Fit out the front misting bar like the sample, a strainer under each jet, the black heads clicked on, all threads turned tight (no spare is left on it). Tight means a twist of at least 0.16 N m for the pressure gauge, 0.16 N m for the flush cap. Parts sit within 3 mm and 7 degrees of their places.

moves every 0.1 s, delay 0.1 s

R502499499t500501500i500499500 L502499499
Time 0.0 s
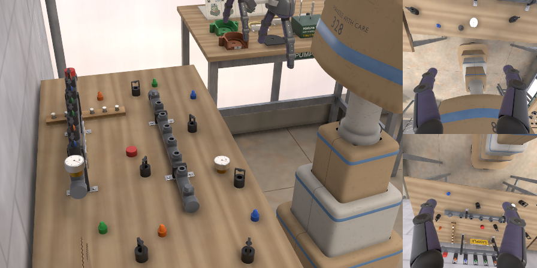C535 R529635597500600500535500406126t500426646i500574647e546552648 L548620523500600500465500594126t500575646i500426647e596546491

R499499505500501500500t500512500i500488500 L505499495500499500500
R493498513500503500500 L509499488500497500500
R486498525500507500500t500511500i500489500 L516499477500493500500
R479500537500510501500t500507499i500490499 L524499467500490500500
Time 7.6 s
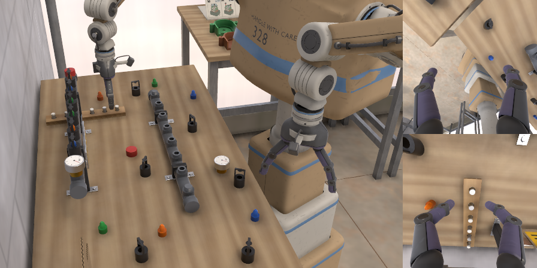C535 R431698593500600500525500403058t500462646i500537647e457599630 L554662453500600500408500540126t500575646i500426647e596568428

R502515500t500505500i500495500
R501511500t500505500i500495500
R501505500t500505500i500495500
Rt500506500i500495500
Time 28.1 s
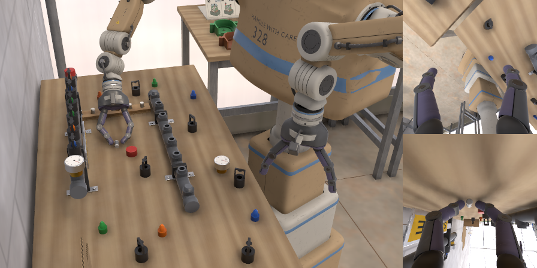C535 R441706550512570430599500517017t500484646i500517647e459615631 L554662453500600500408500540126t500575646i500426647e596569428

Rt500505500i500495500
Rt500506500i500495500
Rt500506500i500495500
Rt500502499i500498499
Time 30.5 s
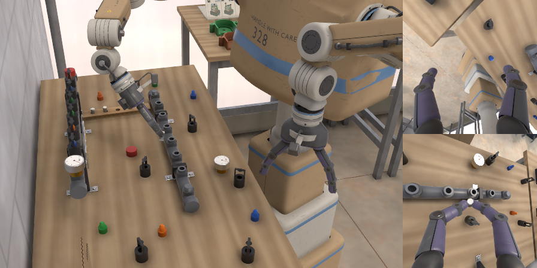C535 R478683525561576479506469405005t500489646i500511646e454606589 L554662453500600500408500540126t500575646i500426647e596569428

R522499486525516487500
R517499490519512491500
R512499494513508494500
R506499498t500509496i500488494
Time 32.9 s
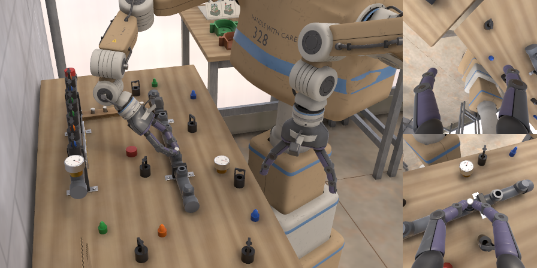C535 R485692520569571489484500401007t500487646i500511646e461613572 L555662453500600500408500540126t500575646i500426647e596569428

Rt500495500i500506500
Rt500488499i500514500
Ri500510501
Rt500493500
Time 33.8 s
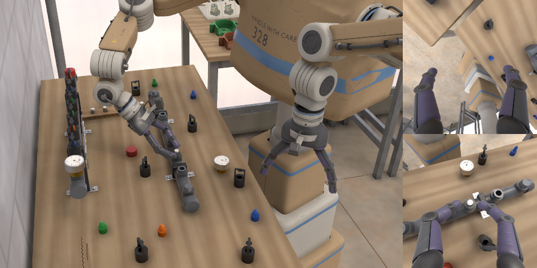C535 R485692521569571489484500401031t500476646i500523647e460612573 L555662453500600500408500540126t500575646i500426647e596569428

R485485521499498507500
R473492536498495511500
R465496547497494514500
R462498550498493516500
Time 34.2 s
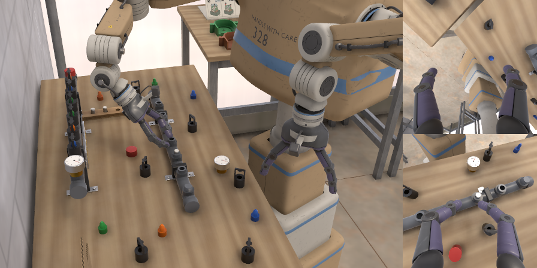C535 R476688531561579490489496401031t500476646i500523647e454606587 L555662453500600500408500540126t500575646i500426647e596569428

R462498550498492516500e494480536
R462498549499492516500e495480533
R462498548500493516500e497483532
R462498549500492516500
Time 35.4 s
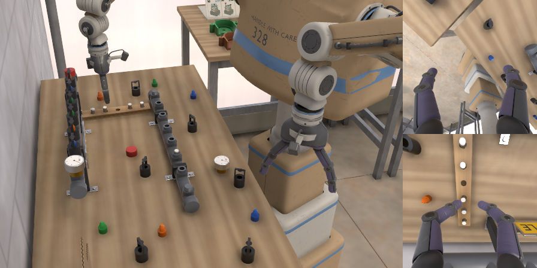C535 R427692591502600500525499403031t500476646i500523647e456596628 L554662453500600500408500540126t500575646i500426647e596569428

R500510500
R501502499
R502499500
hold
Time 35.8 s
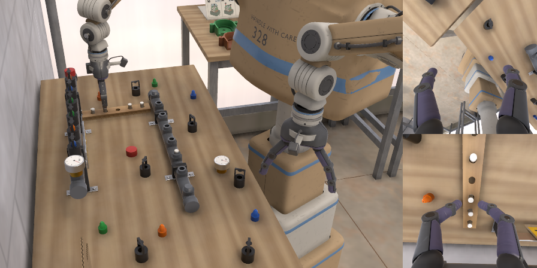C535 R426696592500600500525500403031t500476646i500523647e456598628 L554662453500600500408500540126t500575646i500426647e596569428

hold
hold
R502503498t500505500i500494500
R502508498
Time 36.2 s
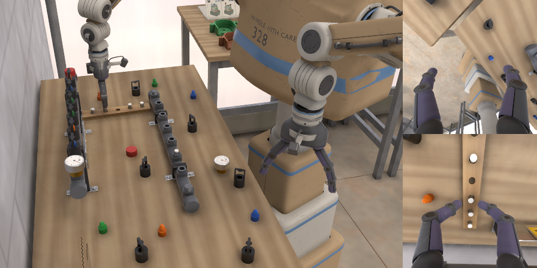C535 R426697592500600500525500403030t500477646i500523647e456598627 L554662453500600500408500540126t500575646i500426647e596569428

R501510498t500505500
R501509499t500505500i500494500
R502504500t500505500i500494500
R502500501t500505500i500494500
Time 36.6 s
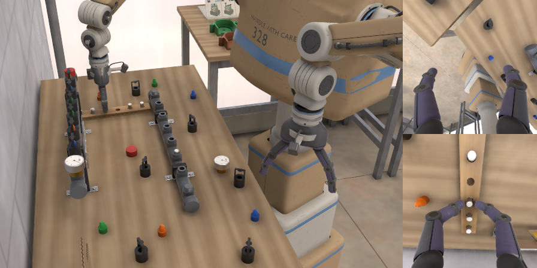C535 R426701591500600500525500403015t500484646i500516647e455600626 L554662453500600500408500540126t500575646i500426647e596569428

Rt500505500i500494500
R501497500t500505500i500494500
R501490500t500502499i500495498
R502481499500499500500t500506497i500489495
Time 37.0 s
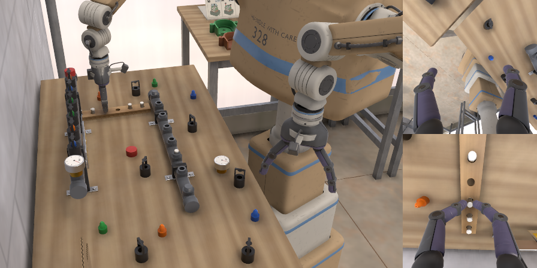C535 R426700591500600500525500403009t500487647i500513648e455600626 L554662453500600500408500540126t500575646i500426647e596569428

R506469497500497500500t500510495i500484492
R512462493500495500500t500511495i500484492
R524464484500488500500t500512495i500484492
R536473475501480500500i500484493
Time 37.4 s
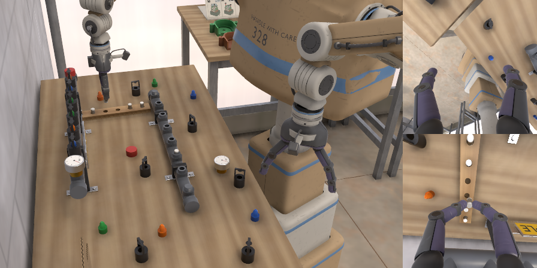C535 R431686588500600499534500406007t500487646i500511646e457594630 L554662453500600500408500540126t500575646i500426647e596569428

R544484469501475500500
R548493467500474499500e495491478
R549498467500474499500
R549499467500473499500
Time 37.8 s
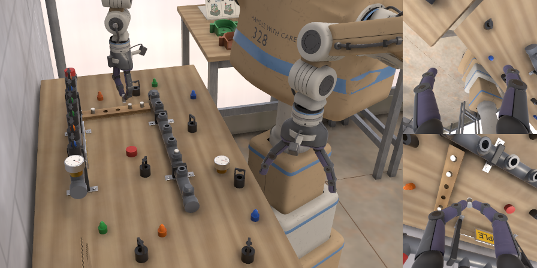C535 R450682574499600500567501425007t500487646i500511647e455590622 L554662453500600500408500540126t500575646i500426647e596569428

R549500467500473499500
R548499467500474499500
R545499470500476499500
R538499475500479499500
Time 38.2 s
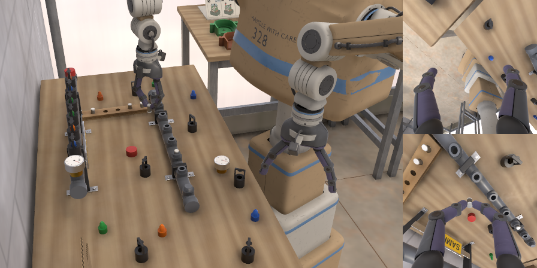C535 R470682560499600501590501456007t500487646i500511647e453589604 L554662453500600500408500540126t500575646i500426647e596569428

R529499481500484499500e502496468
R519499488499490499500
R509499495
R503499499
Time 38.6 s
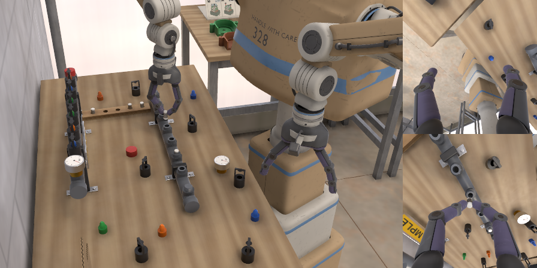C535 R479682554500600500596500472007t500487646i500511647e454588594 L555662453500600500408500540126t500575646i500426647e596569428

hold
R501499501500499500500
hold
R501499501500500500500
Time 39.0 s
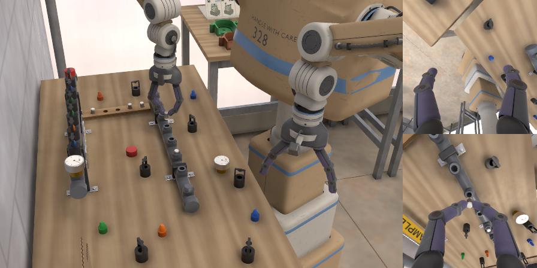C535 R479682554500600500596500473007t500487646i500511647e454588594 L554662453500600500408500540126t500575646i500426647e596569428

hold
hold
R500499502
hold
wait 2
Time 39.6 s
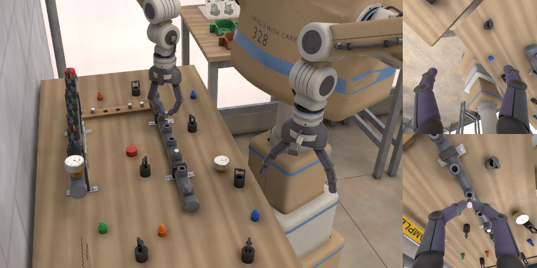C535 R479682554500600500596500472007t500487646i500511647e454588594 L554662453500600500408500540126t500575646i500426647e596569428

R501506502
R501513502
R501513502
R500509502
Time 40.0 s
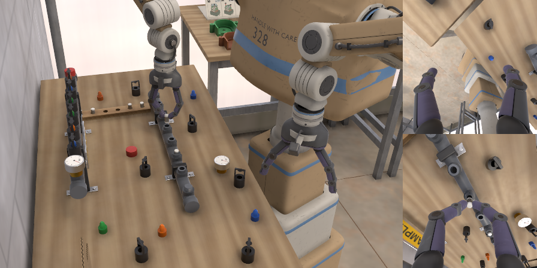C535 R479686554500600500596500472007t500487646i500511647e454591594 L554662453500600500408500540126t500575646i500426647e596569428

R501507501
R501507501
R501508501
R501509501
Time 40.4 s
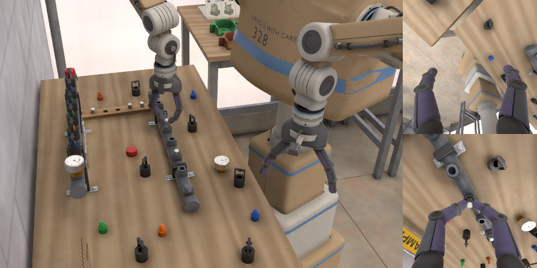C535 R479690555500600500596500472007t500487646i500511647e453594593 L554662453500600500408500540126t500575646i500426647e596569428

hold
R501501501
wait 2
Rt500506498i500492497
Rt500500499i500499500
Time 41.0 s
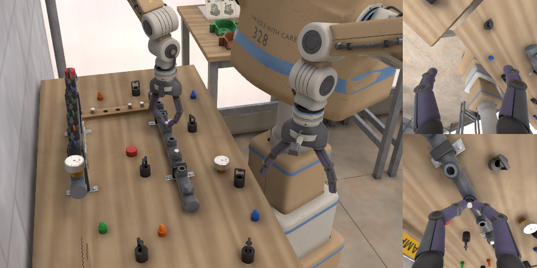C535 R479692554500600500596500472007t500487646i500511646e453595593 L555662453500600500408500540126t500575646i500426647e596569428

Rt500498500i500502500
Rt500496500i500504500
Rt500490500i500512500
Rt500489500i500515500
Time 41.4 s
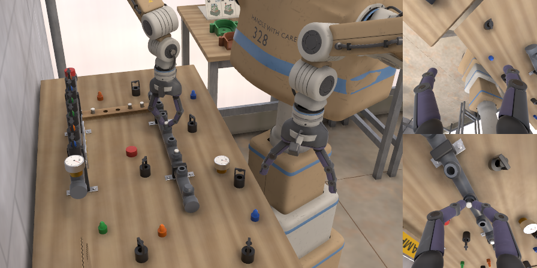C535 R479692555500600500596500472013t500484646i500513646e453595593 L554662453500600500408500540126t500575646i500426647e596569428

Rt500493500i500510500
Rt500499500i500504500
Rt500501500
hold
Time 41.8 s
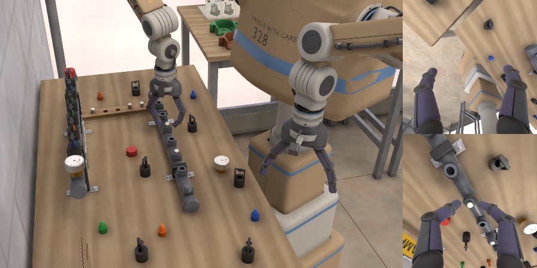C535 R479692555500600500596500472032t500476646i500524646e453595593 L554662453500600500408500540126t500575646i500426647e596569428

R500494501
R499486501500501500500
R490484507500506500500
R473490516500513500500
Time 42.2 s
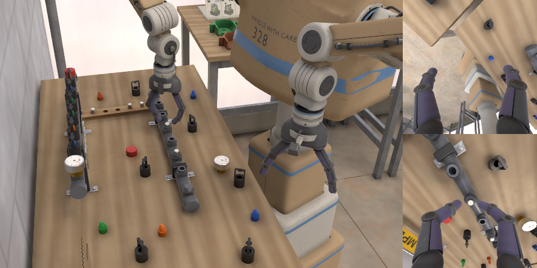C535 R477688556500600500595500469032t500476646i500524646e453592596 L555662453500600500408500540126t500575646i500426647e596569428

R459496523500519500500e498497539
R452498528500523500500e501498539
R450499529500525501500
R449499529500525501500
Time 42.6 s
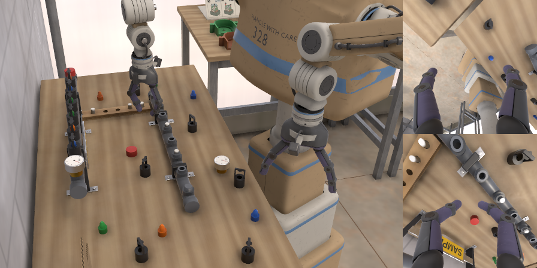C535 R457687566500600500580500440032t500476646i500524646e453592613 L554662453500600500408500540126t500575646i500426647e596569428

R449498529500525501500
R449499529500525501500
R450499529501525501500
R450499529501524501500
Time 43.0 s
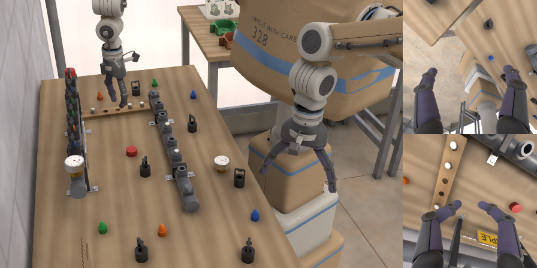C535 R434687579501600500552500415032t500476646i500524646e455594623 L554662453500600500408500540126t500575646i500426647e596569428

R454503526500522501500e499503495
R461512521500519501500
R473517514501513501500
R488519506501506501500
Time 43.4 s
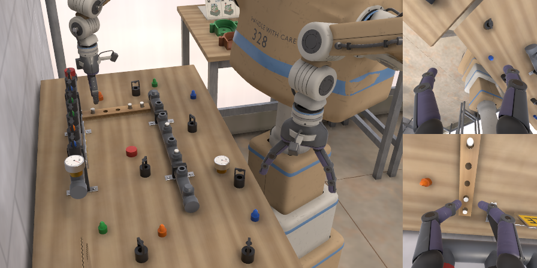C535 R417692589501600500527500404032t500476646i500524646e454597620 L554662453500600500408500540126t500575646i500426647e597569428

R499514501
hold
hold
hold
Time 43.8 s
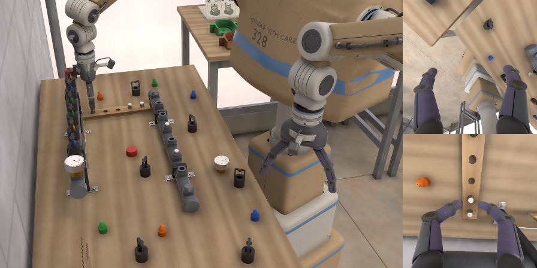C535 R417696589500600500526500403031t500476646i500524646e454599619 L554662453500600500408500540126t500575646i500426647e597569428

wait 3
R502498499
hold
R502498499
hold
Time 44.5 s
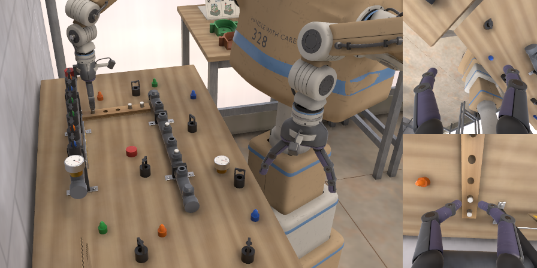C535 R417696589500600500526500403031t500476646i500524646e454599619 L554662453500600500408500540126t500575646i500426647e596569428

hold
R502504500t500505500i500496500
R503509501499501500500
R502511500t500505500i500496500
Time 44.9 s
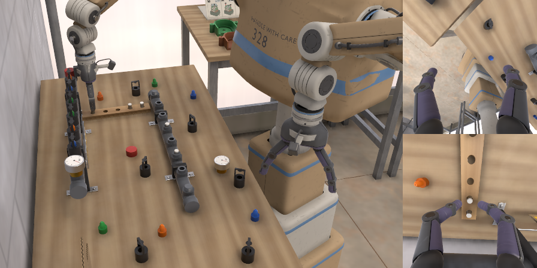C535 R417698589500600500525500403026t500479646i500521646e454601619 L554662453500600500408500540126t500575646i500426647e596569428

R501509500t500505500i500496500
R501504500t500505500i500496500
R502500500t500505500i500496500
Rt500505500i500496500
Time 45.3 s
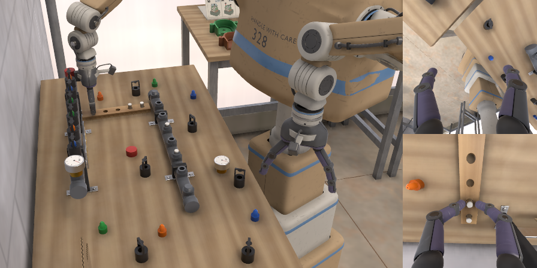C535 R417701589500600499525499403016t500485646i500517646e453602618 L554662453500600500408500540126t500575646i500426647e596569428

Rt500505500i500496500
Rt500505500i500496500
R502497500t500501500i500498500
R502489500t500504498i500494498
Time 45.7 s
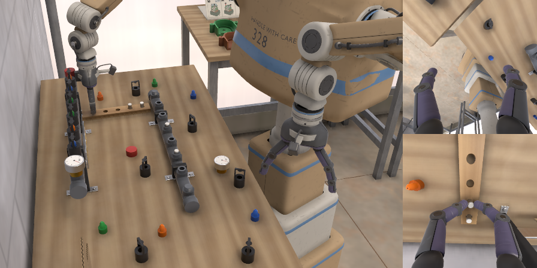C535 R417701589500600499525499403010t500488647i500515647e453602619 L554662453500600500408500540126t500575646i500426647e596569428

R502479500t500508496i500488495
R506466496500498500500t500511495i500484493
R514459490501494500500
R527465480501488500500t500511495
